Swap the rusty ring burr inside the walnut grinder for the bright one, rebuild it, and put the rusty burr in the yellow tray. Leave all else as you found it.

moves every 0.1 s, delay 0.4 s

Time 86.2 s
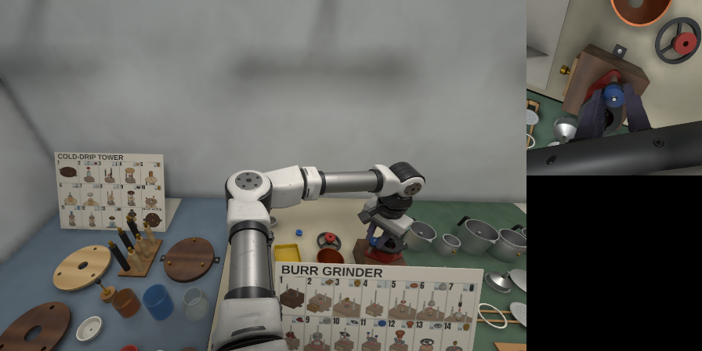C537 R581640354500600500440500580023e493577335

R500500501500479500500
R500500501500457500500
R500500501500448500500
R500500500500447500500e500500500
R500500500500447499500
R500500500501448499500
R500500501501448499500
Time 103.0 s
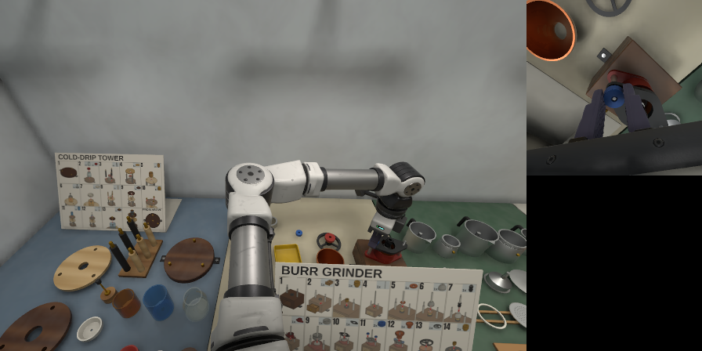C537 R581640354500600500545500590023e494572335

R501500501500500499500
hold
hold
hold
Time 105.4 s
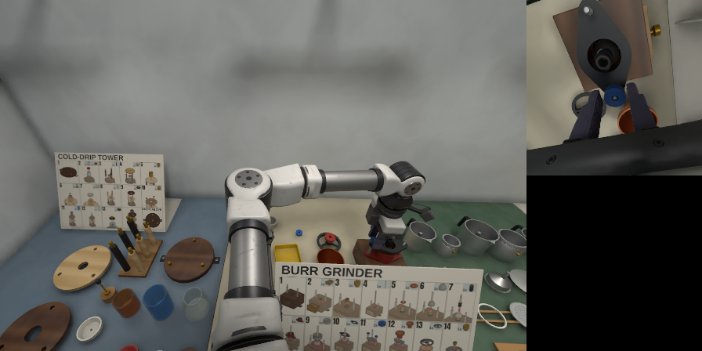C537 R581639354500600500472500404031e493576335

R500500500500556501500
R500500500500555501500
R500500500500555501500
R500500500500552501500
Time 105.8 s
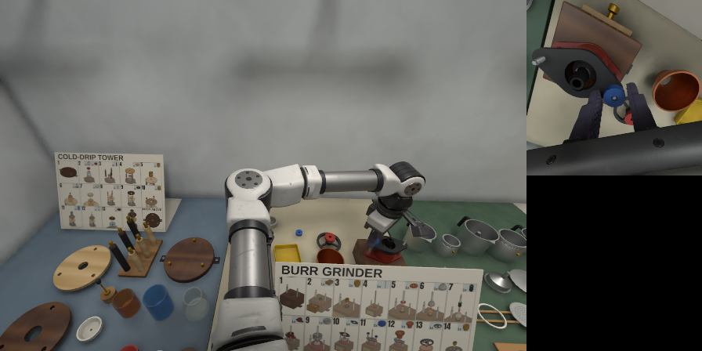C537 R581640354500600500410501456031e493577335

R500500500500533500500
hold
R500500500
R500500500500500500469
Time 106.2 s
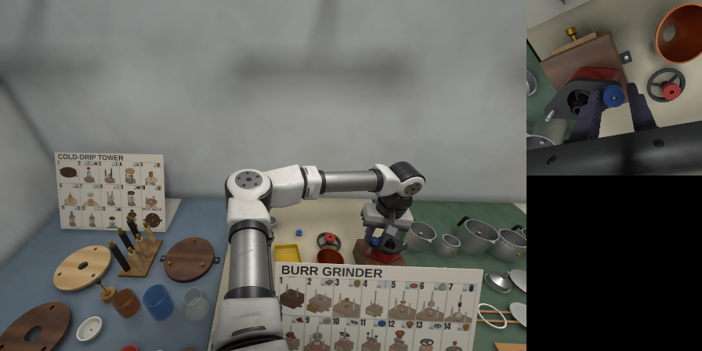C537 R581640354500600500407500535031e493577335

hold
R500500500
hold
hold
hold
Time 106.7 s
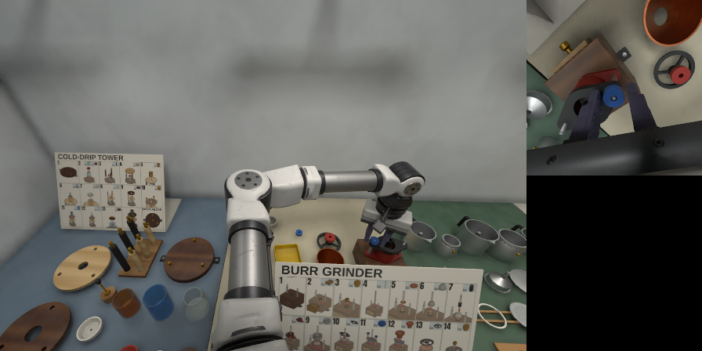C537 R581640354500600500411500545031e493577335

R500500500500496501500e500503500
R500500500500477500500
R500500500500456500500
R500500500500446500500
R500500500500445499500
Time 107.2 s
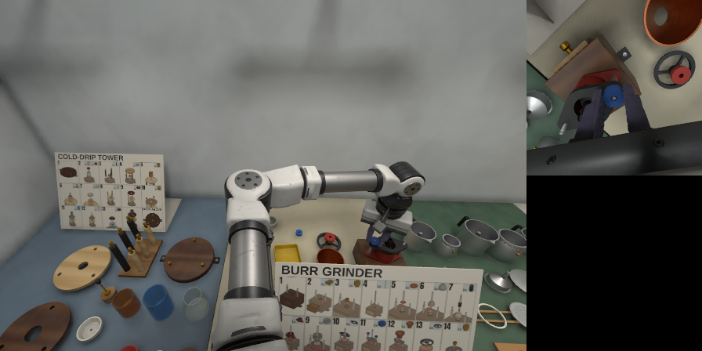C537 R581640354500600500410500544023e493577335

R500500500500445500500
R500500500500444499500
R500500500500444499500
R500500500500445499500e499501500
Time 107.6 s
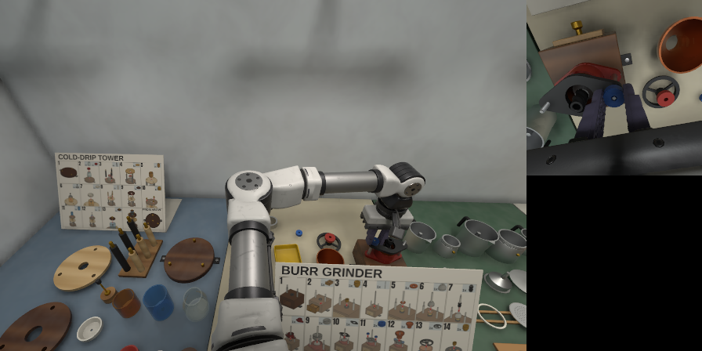C537 R581640354500600500402500482023e493577335

R501500500500445499500
R501500500500444499500
R501500501501444499500
R500500501501444499500
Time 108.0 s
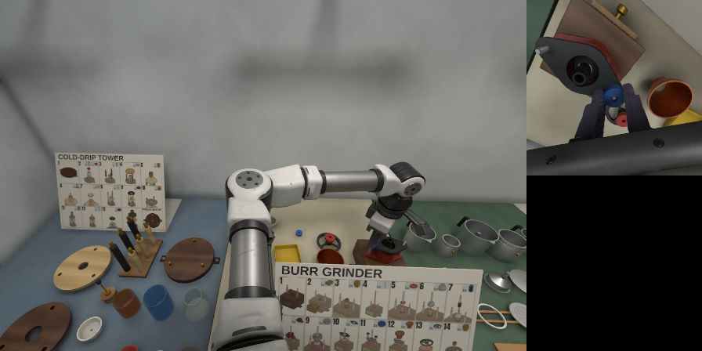C537 R581640354500600500439499421023e493576335

R500500501501445499500
R501499501501445499500
R501500501501444500500e501500500
R501500501501444500500
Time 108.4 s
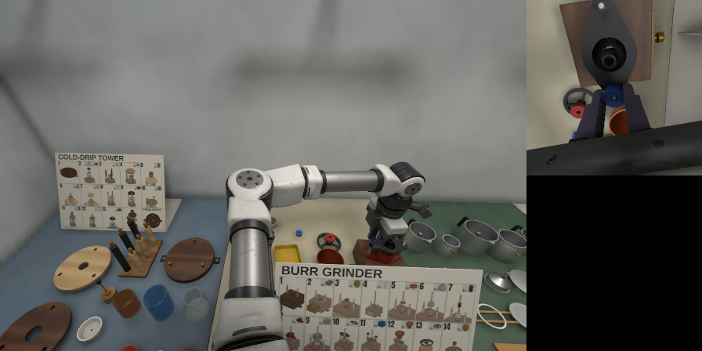C537 R581640354500600499528500404023e494576335

R500499501501445499500
R500499501501445499500
R500499501501444500500
R500499501500444500500
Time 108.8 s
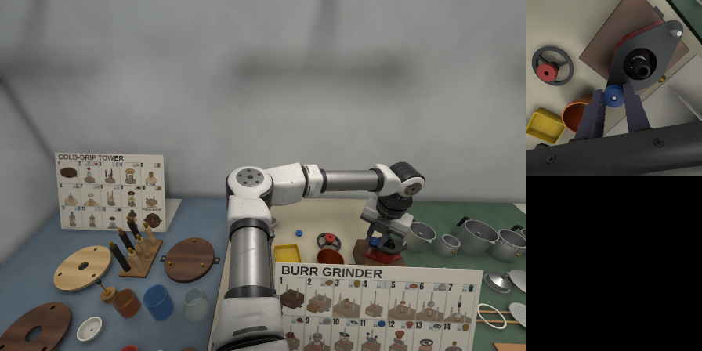C537 R581640353500600499590500456023e494575335

R500499501500444499500
R500499501501444499500e500499500
R500499501501445500500
R500499501501449499510
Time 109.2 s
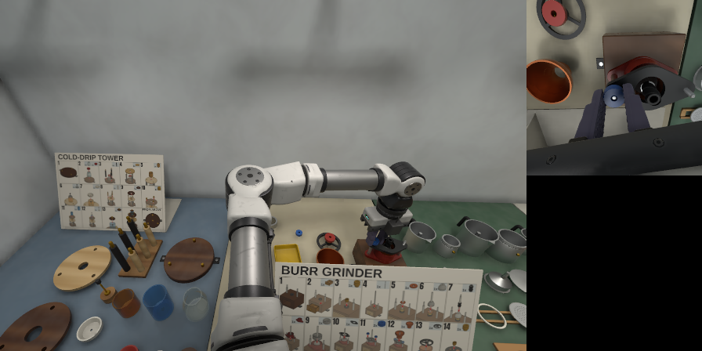C537 R581640353500600500593500537023e494574335

R500499501501467499508
hold
hold
R500500500500500500500
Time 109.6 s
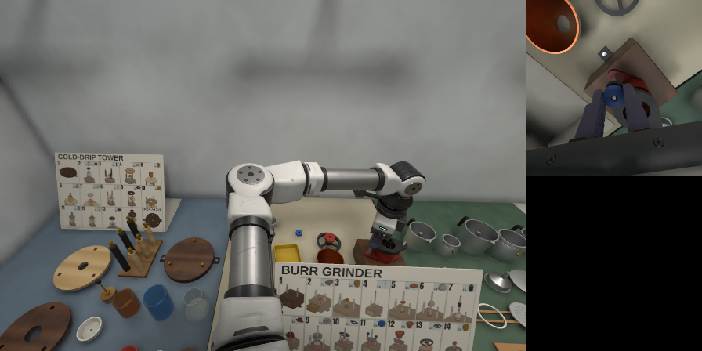C537 R581640353500600500536501593023e494572335

hold
hold
hold
hold
